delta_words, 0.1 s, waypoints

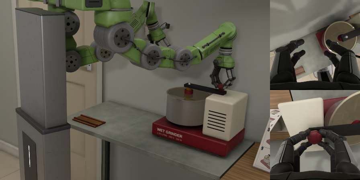R 427 481 1661, 0 100 0, -76 0 65, 20, tips 19 -18 146, 18 18 146, -18 14 145, -18 -15 145. L 159 384 1884, 37 91 21, 49 0 -87, 58, tips 19 37 146, 18 -38 147, -18 -37 147, -18 37 147. Base. Camera 784, 1 30 95, 100 -3 0

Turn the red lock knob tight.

R near 2 cw 42 close 14t499534481i500456469m500458470r500543470 L left 1 near 1 cw 1 close 1t500501500i500500500m500500500r500500500 B500500500
